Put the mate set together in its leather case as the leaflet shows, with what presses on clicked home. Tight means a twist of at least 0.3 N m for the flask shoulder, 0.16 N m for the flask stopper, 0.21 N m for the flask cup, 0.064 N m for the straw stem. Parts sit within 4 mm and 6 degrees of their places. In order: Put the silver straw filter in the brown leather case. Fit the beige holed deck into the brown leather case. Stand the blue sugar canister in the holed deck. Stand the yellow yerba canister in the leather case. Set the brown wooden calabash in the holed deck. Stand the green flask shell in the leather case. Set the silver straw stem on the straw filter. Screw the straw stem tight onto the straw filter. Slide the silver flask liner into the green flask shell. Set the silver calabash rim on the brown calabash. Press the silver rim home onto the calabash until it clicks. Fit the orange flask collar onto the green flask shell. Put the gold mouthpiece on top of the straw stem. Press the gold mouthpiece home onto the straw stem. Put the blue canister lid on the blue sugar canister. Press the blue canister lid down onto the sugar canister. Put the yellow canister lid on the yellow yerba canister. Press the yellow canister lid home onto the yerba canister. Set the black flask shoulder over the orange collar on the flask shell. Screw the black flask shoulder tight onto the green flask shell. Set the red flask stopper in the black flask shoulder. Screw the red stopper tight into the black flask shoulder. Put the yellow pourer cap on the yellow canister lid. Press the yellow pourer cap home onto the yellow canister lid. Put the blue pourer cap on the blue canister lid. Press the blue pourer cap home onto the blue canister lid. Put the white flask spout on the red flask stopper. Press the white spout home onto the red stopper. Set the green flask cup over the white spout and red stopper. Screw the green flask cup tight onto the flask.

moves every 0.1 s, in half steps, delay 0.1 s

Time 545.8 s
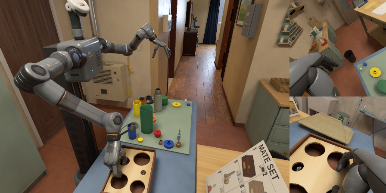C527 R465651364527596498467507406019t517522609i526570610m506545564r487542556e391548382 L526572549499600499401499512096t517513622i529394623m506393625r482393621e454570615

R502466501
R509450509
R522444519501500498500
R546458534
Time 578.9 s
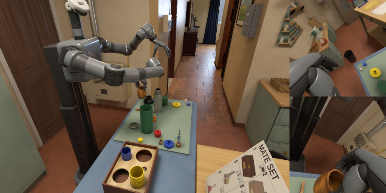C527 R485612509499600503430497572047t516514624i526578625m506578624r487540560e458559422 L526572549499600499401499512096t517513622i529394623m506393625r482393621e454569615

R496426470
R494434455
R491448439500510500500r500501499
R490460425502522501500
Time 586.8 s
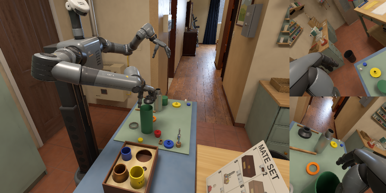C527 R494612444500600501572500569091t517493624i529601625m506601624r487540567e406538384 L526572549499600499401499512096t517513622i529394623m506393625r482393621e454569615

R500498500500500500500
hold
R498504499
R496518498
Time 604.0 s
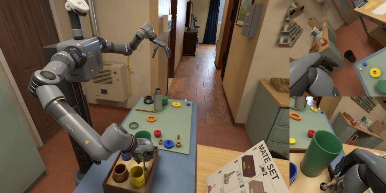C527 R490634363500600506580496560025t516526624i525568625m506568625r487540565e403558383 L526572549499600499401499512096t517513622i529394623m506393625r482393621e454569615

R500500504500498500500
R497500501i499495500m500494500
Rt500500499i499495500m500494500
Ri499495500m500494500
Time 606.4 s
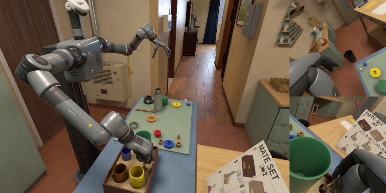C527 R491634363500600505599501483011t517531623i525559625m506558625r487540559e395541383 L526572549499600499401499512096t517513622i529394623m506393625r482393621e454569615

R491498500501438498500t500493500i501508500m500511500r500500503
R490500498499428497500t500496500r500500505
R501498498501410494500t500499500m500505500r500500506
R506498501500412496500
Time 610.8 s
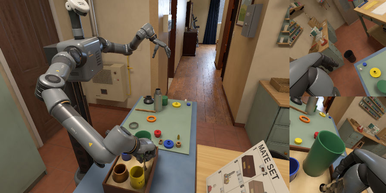C527 R491634363500600506578496562010t517532624i524558625m506559625r487540567e403559384 L526572549499600499401499512096t517513622i529394623m506393625r482393621e454569615

Rt501505499i500499499m500498499
Rt501512497i500497498m500494498r500500498
Rr500500497
R500500500499506502500t501512497i500495498m500494498r500500497
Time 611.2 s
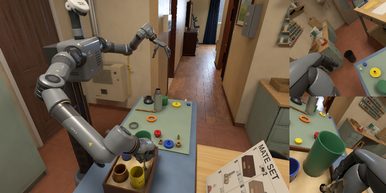C527 R490634363500600506578496562008t517532623i524556624m506558624r487540566e403559384 L526572549499600499401499512096t517513622i529394623m506393625r482393621e454569615

R498500499498544504500t501513496i500494498m500493498r500500497
R496500500499584506500r500500497
R495500502500590504500t502514496i499493498m500492497r500500497
R499500502499578502500t502516495i499493497m500491496r500500497
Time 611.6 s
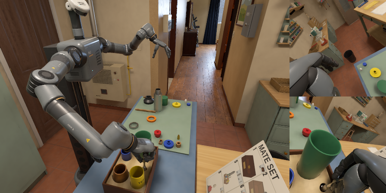C527 R490634363498600505597500525007t516533623i524555624m506558625r487540562e394549382 L526572549499600499401499512096t517513622i529394623m506393625r482393621e454569615

R504502502499568502500t502518494i499492497r500500497
R506500501499550502500
R506500501500524500500m500491496r500501498
Rt501509498i500497499m500495498r500501500
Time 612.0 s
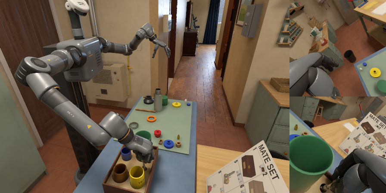C527 R491634364499600505598502482006t516533623i524554624m506557625r487540558e394541382 L526572549499600499401499512096t517513622i529394623m506393625r482393621e454569615

R500502500t501500500i500500499m500499500r500500501
Rt500499500i500501500m500501500
Rt500499500i500501500m500502500
R498502499502486501500t500498500i500502500m500502500
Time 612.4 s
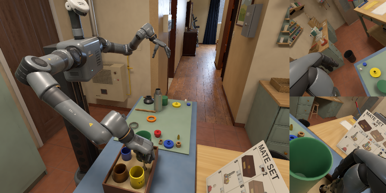C527 R491634364500600505598501481010t517531624i524556624m506559625r487540559e394542382 L525572549499600499401499512096t517513622i529394623m506393625r482393621e454569615

R496500498500460500500t500497500i500503500m500503500
R493498497499442497500t500493499i501512500m500509499r500500503e491544496
R493496497502434496500t500495500i501510501r500500505
R495498496502416496500t500498500i501507500m500505500r500500506
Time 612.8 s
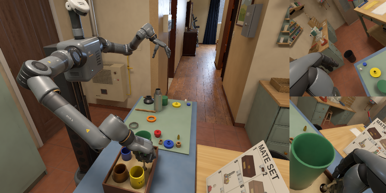C527 R490634363499600505599501514021t517526623i525564624m506565624r487540561e394550382 L526572549499600499401499512096t517513622i529394623m506393625r482393621e454569615

R503500499500404496500i500502500
R505502502499436497500
R507500503500478500500t500504500i500498500m500498500r500500502
R501498503500496500500t500506500i500496500m500495500r500500501
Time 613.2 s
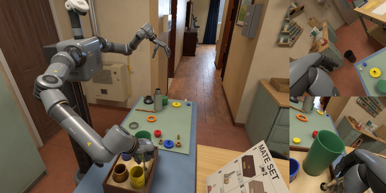C527 R490634363499600505579497561026t517526624i525567624m506568625r487540566e402560384 L526572549499600499401499512096t517513622i529394623m506393625r482393621e454569615

R497498501i500496500m500495500
Rt500504500i500496500m500495500
R500502500t500504500i500496500m500495500
Rt500504500i500496500m500495500
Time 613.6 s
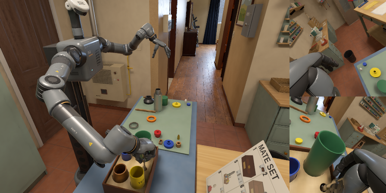C527 R490634363500600505578497562014t517531624i525563625m506562625r487540567e403560384 L525572549499600499401499512096t517513622i529394623m506393625r482393621e454569615

Rt500499500i500495500m500495500
Ri500495500m500500499
Ri500495500m500501500
Ri500495500m500501500
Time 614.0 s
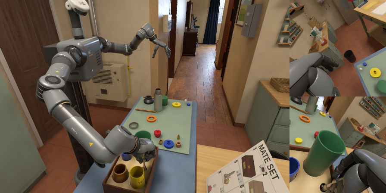C527 R490634363499600505578497562011t517531624i524557625m506559625r487540567e403560384 L526572549499600499401499512096t517513622i529394623m506393625r482393621e454569615

Rt501505499i500498499m500498499
R500500500500508500500t501510497i500497498m500495498r500500497
R500500500499548502500t501510497
R499498502500588504500t501510498i500496499r500500497
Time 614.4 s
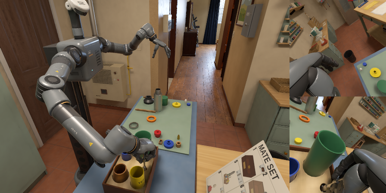C527 R491635363499600505583498556008t517533623i524556624m506558624r487540565e399557383 L526572549499600499401499512096t517513622i529394623m506393625r482393621e454569615

R498498505500590504500t501510497i500495498m500495498r500500497
R502498505499576502500t501512497i499493498m500494498r500500497
R507500503499568502500t502514496i499493497m500493497r500500497
R509498500499548502500t502515495i499492497m500492497r500500497
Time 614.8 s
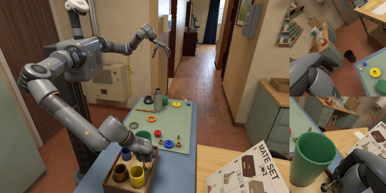C527 R490635364499600505600501496007t516533623i524556624m506558624r487540561e393544382 L525572549499600499401499512096t517513622i529394623m506393625r482393621e454569615

R507498499500520500500t503517495
Rt501508498i500497499m500496499r500500499
R500500500t500499500i500501500m500500499r500500502
Ri500501500m500501500
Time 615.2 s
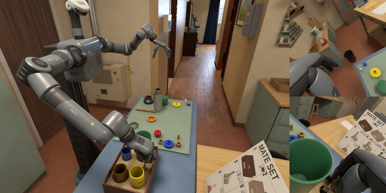C527 R492635364499600505598502481007t516533623i524556624m506559625r487540559e394543382 L526572549499600499401499512096t517513622i529394623m506393625r482393621e454569615

R500502500t500498500i500501500m500502500
R496502498500484500500t500498500i500502500m500502500
R492500499501458498500t500497500i500503500m500503500
R488498497502440496500t500494500i501511500m500506500r500500502e490548498
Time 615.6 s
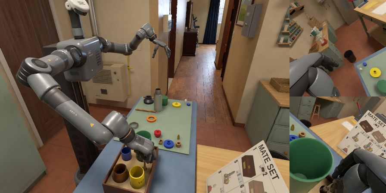C527 R491635364499600505599502486012t516531624i524558625m506561625r487540561e394544382 L526572549499600499401499512096t517513622i529394623m506393625r482393621e454569615

R490496493502432496500t501496500r500500504e504560500
R496498494500414496500m500504500r500500504
R503500499500406496500i500501500r500500503
R506502505499440497500r500500502
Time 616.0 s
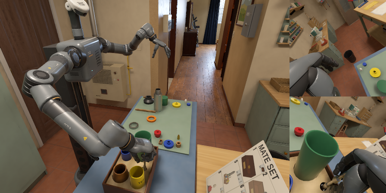C527 R490634363500600505592498539025t517526624i525568625m506567625r487540564e396556383 L525572549499600499401500512096t517513622i529394623m506393625r482393621e454569615

R506500505500480500500t500504500i500497500m500496500
Rt500505500i500495500m500495500r500500501
R497500501t500505500m500495500
Rt500504500i500495500m500494500
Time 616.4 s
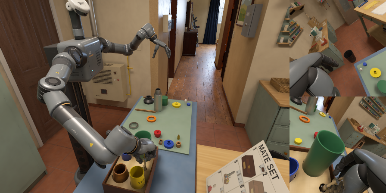C527 R491634363499600506578497562019t517529624i525565625m506564625r487540566e403562384 L526572549499600499401499512096t517513622i529394623m506393625r482393621e454569615

R500502500t500504500i500495500m500495500
Rt500504500i500495500m500500499
Rt500499500i500495500
Rt500499500i499495500
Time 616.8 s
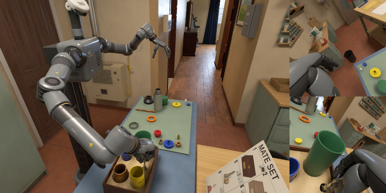C527 R491634363499600506578497562010t517533624i525559625m506561625r487540567e403562384 L526572549499600499401499512096t517513622i529394623m506393625r482393621e454569615

Rt500506498i500498499m500496499
Rt501513496i500496497m500493498r500500497
Rt501511497i500497498
R500500500500510500500t501512496i500495498m500493498r500500497
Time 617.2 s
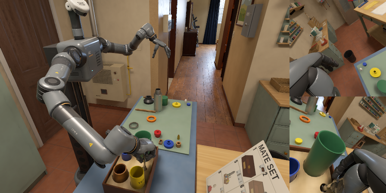C527 R490634363499600506578497562007t517534623i524557624m506560624r487540565e403562384 L526572549499600499401499512096t517513622i529394623m506393625r482393621e454569615

R496500500499552502500r500500497
R491500500498590504500r500500497
R492498503498590504500t501512497m500493497r500500497
R498500504501576503500t502514495i500495498m500492496r500500497
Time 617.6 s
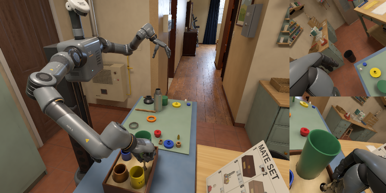C527 R490634363499600505598500522007t517535623i524556624m506560624r487540561e392550382 L526572549499600499401499512096t517513622i529394623m506393625r482393621e454569615

R507500503501568503500t502517495i499493498m500490496
R508498501499544502500t502517494r500501498
R504498500500518500500t502514495i500495498m500492497
R501500498t501506498i500498499m500497498
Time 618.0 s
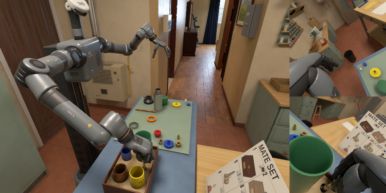C527 R490635364500600505598501481006t517535623i524556624m506560624r487541558e393543382 L526572549499600499401499512096t517513622i529394623m506393625r482393621e454569615

R500502500t500499500i500501500m500500499r500499501e506494501
Rt500499500i500501500m500501500e506494501
R500502500500496500500t500498500i500502500m500501500
R498502499500476500500t500498500i500502500m500502500e490526498
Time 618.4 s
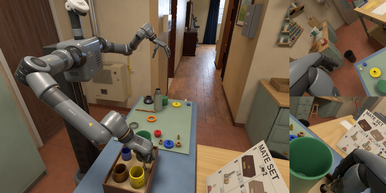C527 R490635364500600505598501481009t517533623i524557624m506561624r487540559e394542382 L525572549499600499401499512096t517513622i529394623m506393625r482393621e454569615

R496498498501450498500t500496500i501506500m500505500
R492498494499438497500t500494500i501508500m500506500r500500504
R496498494500426496500r500500505
R502498496500406496500i500504501r500500505
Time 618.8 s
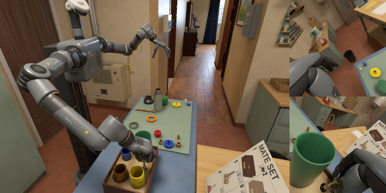C527 R490634363499600505598500519021t517528623i525564624m506567624r487540561e394553382 L525572549499600499401499512096t517513622i529394623m506393625r482393621e454569615

R506498501500414496500i500502501r500500504
R506500505501454498500
Rt500505500i500496500m500496500r500500502
R499500502i499494500
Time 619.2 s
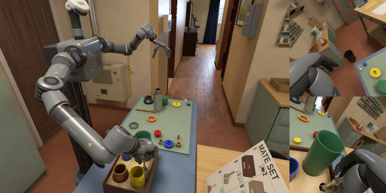C527 R491634363500600505578497562024t517526623i525567625m506568624r487540566e403562384 L526573549499600499401499512096t517513622i529394623m506393625r482393621e454569615

R497502501i499494500m500496500
Rt500501500i499494500m500496500
Rt500498500i499494499m500496500
Rt500498500i499494499m500496500
